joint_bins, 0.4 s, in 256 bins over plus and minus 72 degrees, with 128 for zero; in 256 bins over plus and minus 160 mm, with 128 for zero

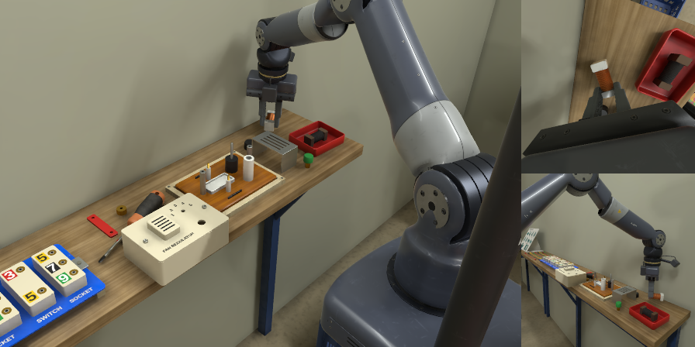R joints 13 59 58 -2 61 -143, 639 -137 44, 4 -3 -100, -76 -65 -1, 23. Torso joints 525. Base. Camera -242 671 720, 61 -55 -57, -64 -76 4

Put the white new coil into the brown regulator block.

122 118 135 125 133 189 0 128 128 128 128
